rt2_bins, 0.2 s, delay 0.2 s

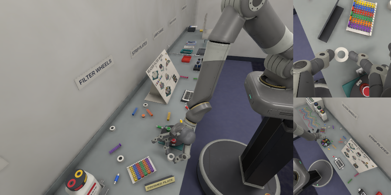R 491 377 69, 33 45 -83, 83 -56 2, 30, tips 0 -30 176, 30 107 170, 0 24 178, -30 108 171. Camera 431 757 744, 30 -72 -62, -95 -31 -9

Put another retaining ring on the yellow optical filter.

0 141 95 133 127 128 98 229 128 130 128 128 126 128 128 126 127 128 128 128
